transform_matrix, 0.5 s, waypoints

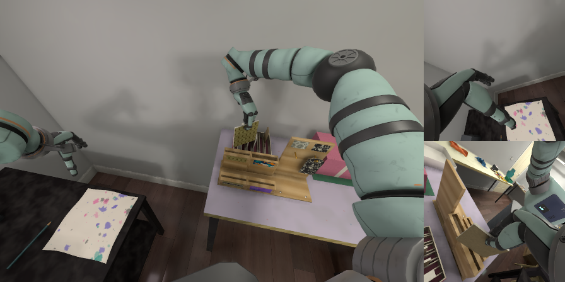R 502 -289 224, -8 -9 -99, -100 4 8, 0, tips 12 31 105, 17 42 105, 3 45 104. L 514 223 213, 0 0 -100, -100 0 0, 81, tips 13 10 103, 18 -89 104, 3 -89 105. Base. Camera 147 -26 576, 65 -25 -72, -31 -95 4
right matrix: -0.035 -0.996 -0.081 0.502 -0.995 0.042 -0.093 -0.289 0.096 0.078 -0.992 0.224; gripper: 0.000; thumb: 0.012 0.031 0.105; index: 0.017 0.042 0.105; middle: 0.003 0.045 0.104
left matrix: 0.001 -1.000 -0.003 0.514 -1.000 -0.001 0.001 0.223 -0.001 0.003 -1.000 0.213; gripper: 0.081; thumb: 0.013 0.010 0.103; index: 0.018 -0.089 0.104; middle: 0.003 -0.089 0.105
base: 0.000 0.000 0.000

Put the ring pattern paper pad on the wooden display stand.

right matrix: -0.386 -0.915 -0.122 0.497 -0.915 0.396 -0.080 -0.262 0.121 0.080 -0.989 0.214; thumb: 0.016 0.045 0.100; index: 0.017 0.037 0.102; middle: 0.004 0.041 0.103
left matrix: 0.001 -1.000 -0.002 0.514 -1.000 -0.001 0.002 0.223 -0.002 0.002 -1.000 0.213
